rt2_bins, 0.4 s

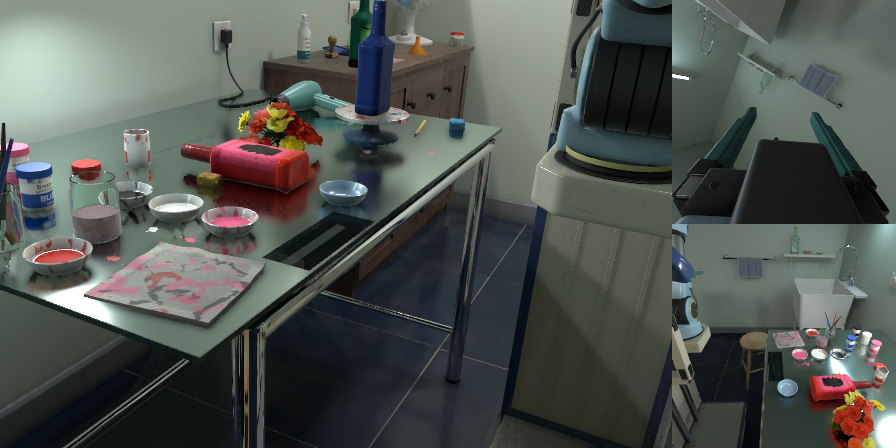R 683 -18 314, 84 -54 -7, 47 79 -39, 80. Camera 980 -91 399, -83 -41 -37, -46 89 5

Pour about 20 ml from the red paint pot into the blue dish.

0 130 118 127 126 134 126 0
